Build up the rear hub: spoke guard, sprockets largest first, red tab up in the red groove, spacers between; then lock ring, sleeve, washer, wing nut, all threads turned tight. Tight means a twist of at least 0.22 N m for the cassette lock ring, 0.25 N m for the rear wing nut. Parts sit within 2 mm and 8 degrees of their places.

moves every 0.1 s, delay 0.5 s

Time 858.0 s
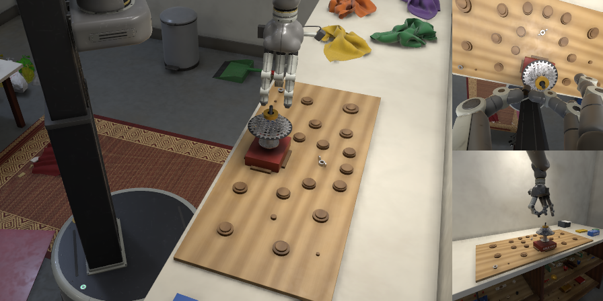C540 R530673526501600500479500402008t500480658i530598675m500512660r470598675e493581614

R500507501i500497502r500497502
Ri500496502m500494498r500496503
Ri500496503r500495503
Rm500495498
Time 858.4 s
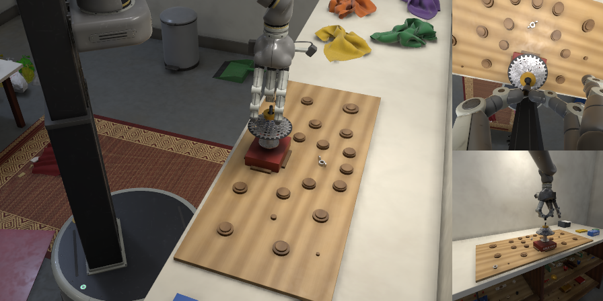C540 R526681520500600500479500402008t500481658i530607670m500512660r470607670e497587610

R500499501t500503499i500500501r500499500
R501498501500499500500i500503498m500496498r500503498
Rt500502499i500505497m500497499r500506496
R500501500i500507495r500508495
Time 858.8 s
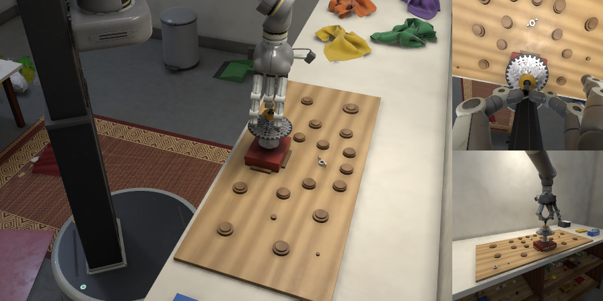C540 R526683520500600500479500402008t500481658i530604671m500512661r470605671e497588611

R500504500i500508495m500498499r500509495
R500507500i500508495r500508495
R500506500i500507495r500507495
Rt500501499i500506496r500506496
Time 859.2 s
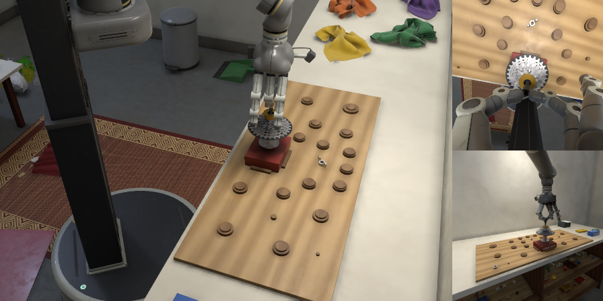C540 R526682520500600500480500402008t500481658i530604672m500512661r470603672e497587611

R500502501i500505496r500505496
Ri500504497r500504497
R500501501i500503497
Rt500502499
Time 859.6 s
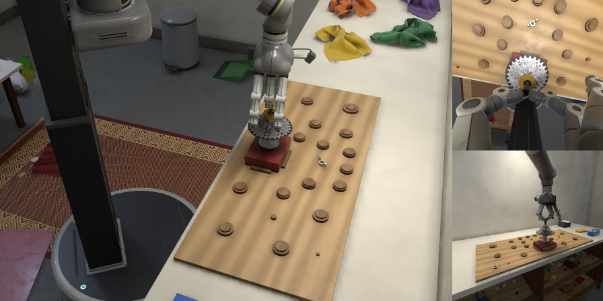C540 R526684520500600500480500402008t500481658i530614666m500512661r470613666e498588611

R500500501
R500495500i500503497r500499501
R500491500
R500494500
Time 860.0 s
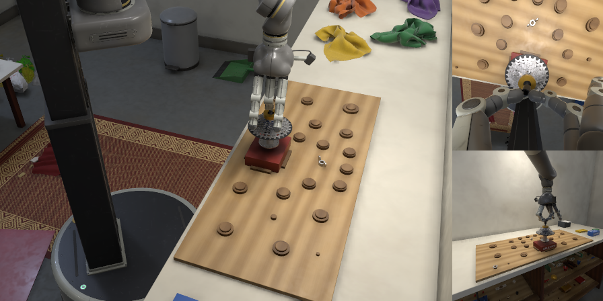C540 R526684520500600499480500402008t500480658i530618663m500512661r470619661e498588611

Rr500499501
R500501501
hold
hold
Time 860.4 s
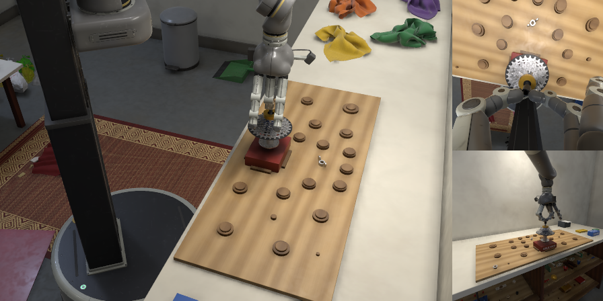C540 R526683520500600500480500402008t500481658i530617664m500512661r470620661e497587611

hold
R500501499
R500500499
hold
